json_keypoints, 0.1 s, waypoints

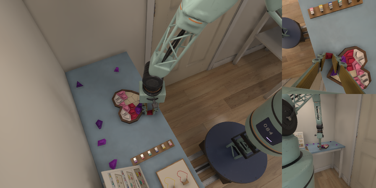R 621 -383 37, 0 1 -100, 92 -40 0, 30. Base. Camera 860 -8 986, -22 -45 -87, -90 43 1
{"arm": {"points": [620.9, -383.7, 157.1, 597.7, -373.0, 37.2, 644.0, -393.0, 37.0]}, "base": [0.0, 0.0, 0.000]}

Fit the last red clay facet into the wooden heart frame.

{"arm": {"points": [620.9, -383.3, 152.9, 604.7, -376.3, 32.9, 637.3, -390.3, 33.0]}, "base": [0.2, -0.1, 0.000]}
